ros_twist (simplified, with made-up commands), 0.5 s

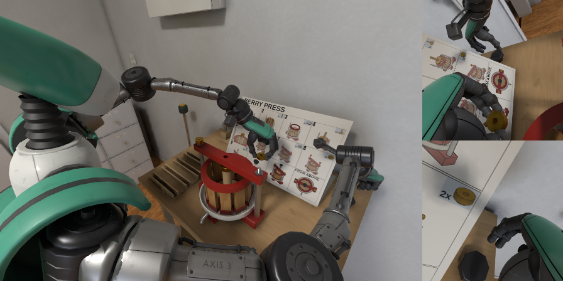R 708 -387 72, 0 0 -100, 98 -20 0, 60, tips 15 9 124, 24 84 125, 7 84 126, -10 41 66, -22 39 59. L 555 -150 175, -1 1 -100, -60 80 1, 22, tips 15 -28 124, 24 -65 126, 6 -66 125, -10 -43 56, -22 -41 51. Base. Camera 129 -460 580, 50 68 -54, 76 -64 -10

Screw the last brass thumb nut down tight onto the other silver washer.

right_twist: {linear: {x: 0.000, y: 0.000, z: 0.000}, angular: {x: 0.00, y: 0.00, z: 0.00}}
right_gripper: {position: 0.060}
right_thumb: {thumb_x: 0.000, thumb_y: 0.000, thumb_z: 0.000}
right_index: {index_x: 0.000, index_y: 0.000, index_z: 0.000}
right_middle: {middle_x: 0.000, middle_y: 0.000, middle_z: 0.000}
right_ring: {ring_x: 0.000, ring_y: 0.000, ring_z: 0.000}
right_little: {little_x: 0.000, little_y: 0.000, little_z: 0.000}
left_twist: {linear: {x: -0.086, y: -0.060, z: 0.118}, angular: {x: 0.00, y: 0.01, z: 0.67}}
left_gripper: {position: 0.007}
left_thumb: {thumb_x: 0.000, thumb_y: 0.000, thumb_z: 0.000}
left_index: {index_x: 0.000, index_y: 0.000, index_z: 0.000}
left_middle: {middle_x: 0.000, middle_y: 0.000, middle_z: 0.000}
left_ring: {ring_x: 0.000, ring_y: 0.000, ring_z: 0.000}
left_little: {little_x: 0.000, little_y: 0.000, little_z: 0.000}
cmd_vel: {linear: {x: 0.000, y: 0.000}, angular: {z: 0.000}}
